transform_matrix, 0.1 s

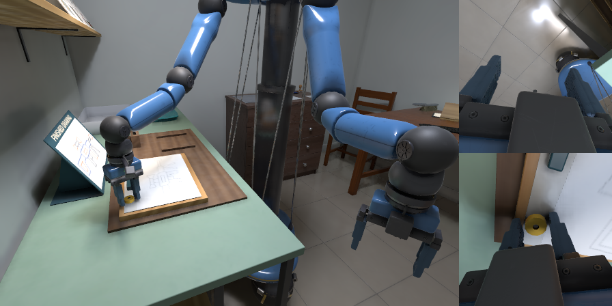R 626 -102 51, 0 0 -100, -100 10 0, 39. L 467 553 115, 0 0 -100, 0 -100 0, 94. Base. Camera 922 507 481, -73 -54 -41, -60 80 1
right matrix: -0.099 -0.995 0.002 0.626 -0.995 0.099 0.001 -0.102 -0.001 -0.002 -1.000 0.051; gripper: 0.039
left matrix: 1.000 0.000 -0.001 0.467 0.000 -1.000 0.000 0.553 -0.001 0.000 -1.000 0.115; gripper: 0.094
base: 0.000 0.000 0.000

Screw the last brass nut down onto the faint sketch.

right matrix: 0.356 -0.935 0.001 0.627 -0.935 -0.356 0.002 -0.102 -0.001 -0.002 -1.000 0.051
left matrix: 1.000 0.000 0.000 0.467 0.000 -1.000 0.000 0.553 0.000 0.000 -1.000 0.115
